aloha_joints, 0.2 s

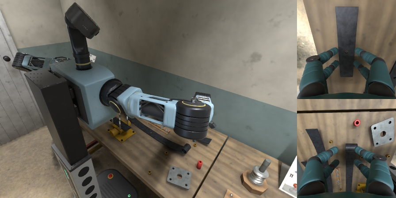R joints 16 102 -32 117 -87 71 21, 361 -431 158, 0 0 -100, -100 0 0, 38, tips 19 -27 131, 19 27 131, -19 27 131, -19 -27 131. L joints 77 127 -123 135 -118 55 15, 166 431 41, 0 0 -100, 100 0 0, 38, tips 19 27 131, 19 -27 131, -19 -27 131, -19 26 131. Torso joints 741. Base. Camera -244 -630 740, 65 56 -52, 66 -75 2
[1.349, 2.216, -2.145, 2.359, -2.062, 0.957, 0.261, 0.34, 0.019, 0.027, 0.131, 0.019, -0.027, 0.131, -0.019, -0.027, 0.131, -0.019, 0.026, 0.131, 0.284, 1.783, -0.567, 2.038, -1.511, 1.233, 0.371, 0.34, 0.019, -0.027, 0.131, 0.019, 0.027, 0.131, -0.019, 0.027, 0.131, -0.019, -0.027, 0.131, 0.741, 0.000, 0.000, 0.000]

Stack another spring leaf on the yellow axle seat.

[1.358, 2.183, -2.182, 2.333, -2.086, 0.933, 0.292, 0.34, 0.019, 0.027, 0.131, 0.019, -0.027, 0.131, -0.019, -0.027, 0.131, -0.019, 0.027, 0.131, 0.284, 1.783, -0.566, 2.038, -1.511, 1.233, 0.372, 0.34, 0.019, -0.027, 0.131, 0.019, 0.027, 0.131, -0.019, 0.027, 0.131, -0.019, -0.027, 0.131, 0.741, 0.000, 0.000, 0.000]
